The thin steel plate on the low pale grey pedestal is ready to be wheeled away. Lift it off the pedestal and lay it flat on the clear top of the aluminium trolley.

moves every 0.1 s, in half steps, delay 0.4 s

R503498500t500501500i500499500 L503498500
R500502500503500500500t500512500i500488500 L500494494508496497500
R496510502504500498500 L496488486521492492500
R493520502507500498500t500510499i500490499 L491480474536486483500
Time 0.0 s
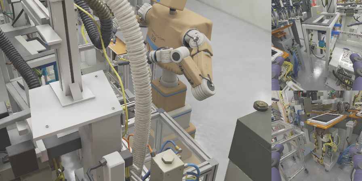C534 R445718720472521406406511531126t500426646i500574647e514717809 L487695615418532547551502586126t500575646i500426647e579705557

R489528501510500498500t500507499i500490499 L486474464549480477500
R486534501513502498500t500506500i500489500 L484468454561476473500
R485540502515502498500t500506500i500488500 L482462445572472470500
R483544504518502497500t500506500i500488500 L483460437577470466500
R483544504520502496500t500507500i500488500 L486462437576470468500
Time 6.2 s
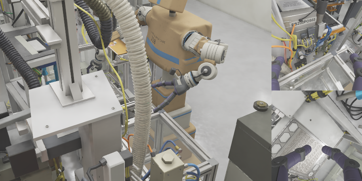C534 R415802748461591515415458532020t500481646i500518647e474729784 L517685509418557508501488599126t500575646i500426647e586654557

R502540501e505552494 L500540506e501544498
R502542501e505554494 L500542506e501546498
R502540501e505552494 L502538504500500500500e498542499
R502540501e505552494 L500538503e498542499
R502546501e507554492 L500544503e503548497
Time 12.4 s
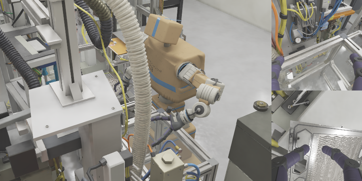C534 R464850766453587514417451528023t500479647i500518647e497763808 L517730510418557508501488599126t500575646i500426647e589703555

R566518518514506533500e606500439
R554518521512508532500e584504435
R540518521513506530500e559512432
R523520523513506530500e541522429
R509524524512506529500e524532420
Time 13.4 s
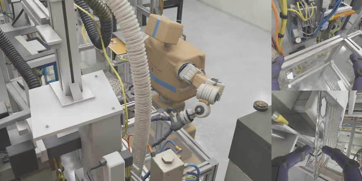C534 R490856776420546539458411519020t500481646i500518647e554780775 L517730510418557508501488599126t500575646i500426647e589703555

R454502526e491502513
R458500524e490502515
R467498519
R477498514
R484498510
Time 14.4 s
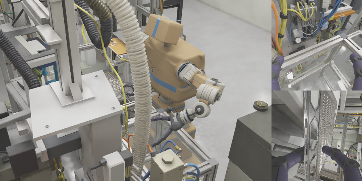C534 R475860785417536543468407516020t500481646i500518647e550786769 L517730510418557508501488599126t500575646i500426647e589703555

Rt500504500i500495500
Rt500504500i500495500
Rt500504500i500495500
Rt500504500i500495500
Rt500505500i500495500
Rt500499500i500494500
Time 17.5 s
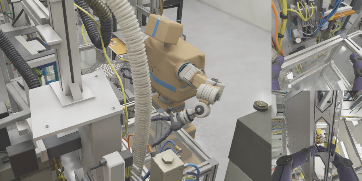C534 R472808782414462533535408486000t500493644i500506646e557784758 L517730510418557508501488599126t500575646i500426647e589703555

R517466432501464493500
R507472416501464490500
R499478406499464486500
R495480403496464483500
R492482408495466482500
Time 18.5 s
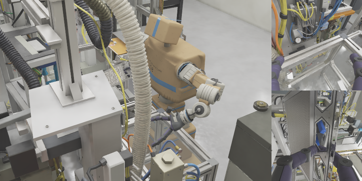C534 R479794750404482480517402507000t500493644i500506646e561757791 L517730510418557508501488599126t500575646i500426647e589703555

R485480441493462502500e402518536
R479478445494462510500e410518524
R474476451497466516500e422516514
R468472451497468521500e423514509
R464466456497470524500
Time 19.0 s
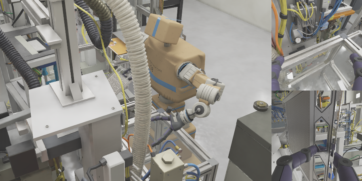C534 R477790730412492452499402518000t500493644i500506646e540758806 L517730510418557508501488599126t500575646i500426647e589703554

R460460454496470526500
R454450452493470526500t500515493i500467476
R450440451490470523500
R449426455487476518500
R448416460483480514500
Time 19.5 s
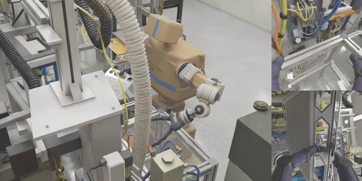C534 R470783714434479428507403521000t500493644i500506646e518762810 L517730510418557508501488599126t500575646i500426647e589703554

R456408462479484511500
R470410458479486508500
R496422441483480507500
R519442424492474503500
R535460411497472500500
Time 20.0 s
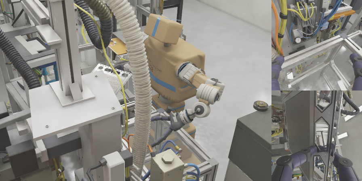C534 R457765700458461418519408534000t500493644i500506646e499764807 L517730510418557508501488599126t500575646i500426647e589703554

R543472408500474500500
R549472407500474500500
R552472410501476498500
R555470410501476498500
R556470411501476498500t500514494i500466475
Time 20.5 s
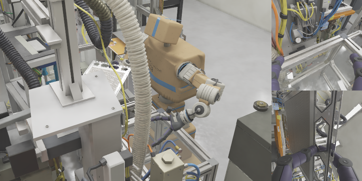C534 R457748682477451416514413547000t500493644i500506646e489775796 L517730510418557508501488599126t500575646i500426647e589703554

R556470411502476501500
R555472413502476501500
R553472409503476500500
R550474406504478498500
R546476405503480500500
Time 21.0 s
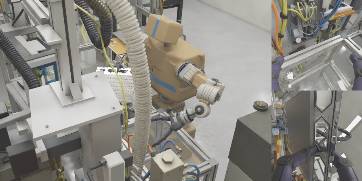C534 R472741656495453412503412547000t500493644i500506646e481788773 L517730510418557508501488599126t500575646i500426647e589703555

R545474403503480500500
R540476402506482500500
R534476400506482500500
R528480410506486500500
R523482422507488501500
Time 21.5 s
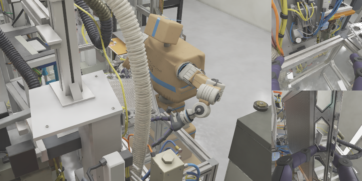C534 R486735630514455412495410544000t500493644i500506646e475790744 L517730509418557508501488599126t500575646i500426647e590703555

R519484439504492501500
R515486455503494500500
R510492477t500514494i500466474
hold
R502496504500500500500
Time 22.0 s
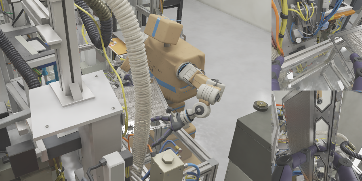C534 R494731605527461412489408537000t500493644i500506646e471782718 L517730509418557508501488599126t500575646i500426647e590703555

hold
R502496501498500499500
hold
R503496500
R505494486498498499500
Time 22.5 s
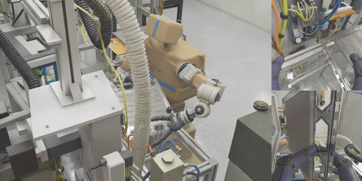C534 R496730598530463412489407535000t500493644i500506646e471778712 L517730509418557508501488599126t500575646i500426647e590703555

R509492465503496500500
R516490442516492506500e484442446
R518492431526492510500
R510498458523496510500t500513494i500465473
R504508493520498507500
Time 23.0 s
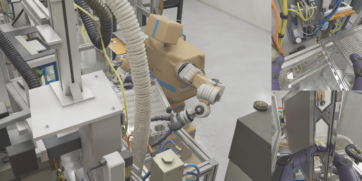C534 R496729597530463412488407535000t500493644i500506646e472778710 L517730509418557508501488599126t500575646i500426647e590703555

R495522514522500508500
R493534520526500512500
R493544520531500514500i500465472
R494550519533500513500
R495556517533500513500
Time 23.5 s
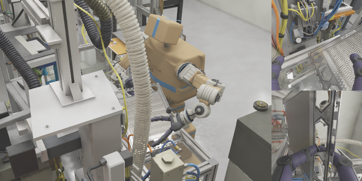C534 R499730584536483409493402516000t500493644i500506646e468764700 L517730509418557508501488599126t500575646i500426647e590703555

R498556514532500512500t500516493i500467474
R498554511532500512500
R499546507528500511500t500517492i500469476
R500536506520500507500
R500526506513500506500t500519490i500471478
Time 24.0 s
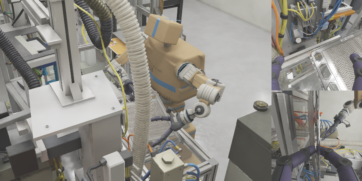C534 R498744589536513408505401488000t500491645i500503644e461758703 L517730509418557508501488599126t500575646i500426647e590703555

R502518504509500505500
R500510503507500504500
hold
R500498503503500500500t500521489i500472479
hold
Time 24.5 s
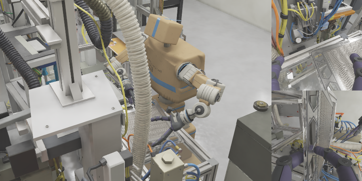C534 R497757590534536413513407467000t500489646i500502643e460753701 L517730509418557508501488599126t500575646i500426647e590703555

hold
hold
Rt500517492i500478486 L498498506493502496500
Rt500506498i500492496 L495500506484506491500e502490504
Rt500499500i500501500 L492500506478508486500
Rt500497500i500503500 L489500506475510483500
